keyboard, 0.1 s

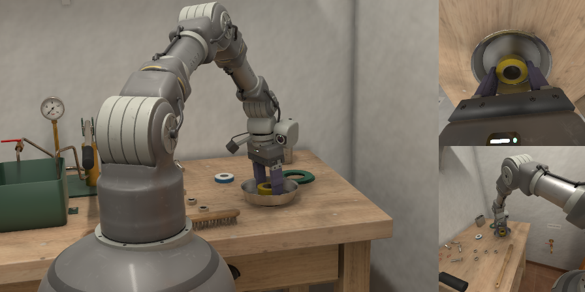R 108 570 1593, 9 99 5, -52 0 86, 61. Camera 609, -1 27 96, 100 4 0

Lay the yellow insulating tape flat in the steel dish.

> x10
